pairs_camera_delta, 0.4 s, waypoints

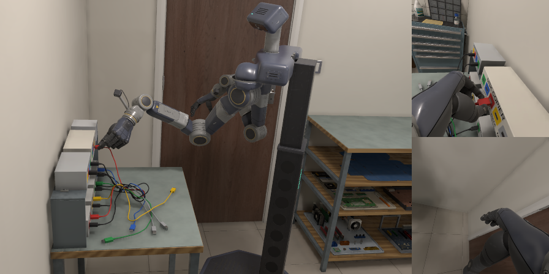R -18 -112 2239, -8 93 36, -95 -18 26, 96, tips 15 -12 123, 21 106 124, 4 106 125, -13 107 122, -28 104 102. L -391 31 1552, -76 65 6, -24 -37 90, 3, tips 14 -35 124, 15 -60 126, 7 -45 63, -10 -43 56, -22 -41 51. Base. Camera 834, 8 -93 -36

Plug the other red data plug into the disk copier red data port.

R: position x=-1 y=+0 z=+0 rotation rx=+0.0 ry=+0.0 rz=-0.1 | L: position x=-10 y=+0 z=+2 rotation rx=+0.0 ry=+0.3 rz=+0.3 grip=-3 thumb thumb_x=+8 thumb_y=-38 thumb_z=-19 index index_x=+9 index_y=+39 index_z=-22 middle middle_x=+0 middle_y=+0 middle_z=+0 ring ring_x=+0 ring_y=+1 ring_z=+0 little little_x=+0 little_y=+0 little_z=+0 | base forward=+0 left=+0 turn_left=+0.0
